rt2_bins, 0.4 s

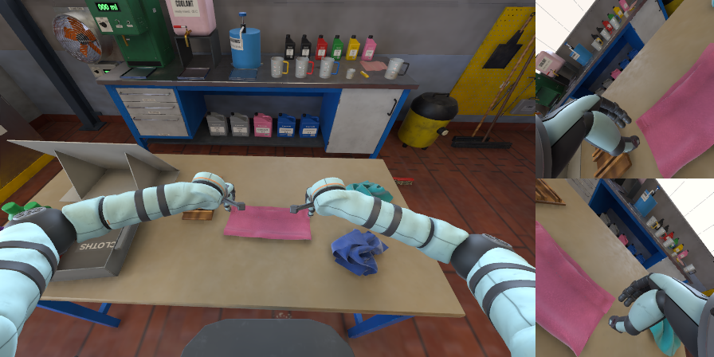R 465 -133 958, -3 0 -100, 100 -6 -3, 27, tips 13 20 104, 18 59 105, 3 61 105. L 481 123 959, -2 0 -100, -100 6 2, 24, tips 13 -23 104, 18 -58 105, 4 -61 105. Base. Head 0 45. Camera 88 0 1498, 69 0 -73, 0 -100 0

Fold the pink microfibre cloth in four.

0 97 131 112 128 123 128 164 128 128 128 128 128 128 128 128 128 97 130 111 128 123 128 166 128 131 129 128 126 129 128 128 128 128 128 128 128 128
